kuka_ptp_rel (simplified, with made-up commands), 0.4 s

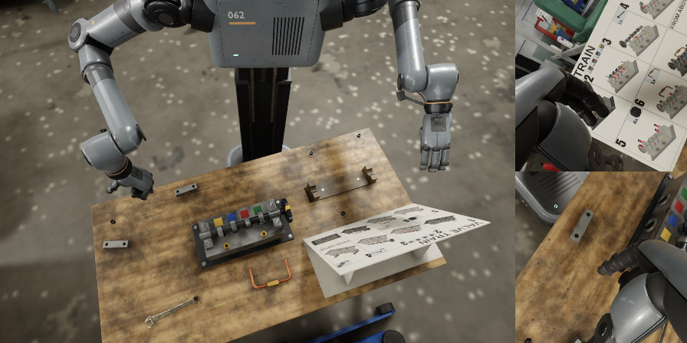R joints -16 62 -5 127 58 -82 -73, 387 -395 994, 21 -50 -84, -11 84 -53, 69, tips 17 -13 122, 29 101 125, 6 44 75, -13 40 67. L joints -62 41 23 141 36 -31 -6, 318 457 1054, 25 24 -94, -96 21 -20, 46, tips 17 -16 123, 26 -78 124, 6 -78 125, -15 -78 121. Torso joints 828. Base. Camera 720 -25 1819, -43 0 -90, 1 100 0

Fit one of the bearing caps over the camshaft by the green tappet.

R: PTP_REL {A1 -1.34, A2 -3.47, A3 5.97, A4 1.88, A5 17.20, A6 -5.73, A7 -1.38}
R: GRIP(69.2)
L: GRIP(46.5)
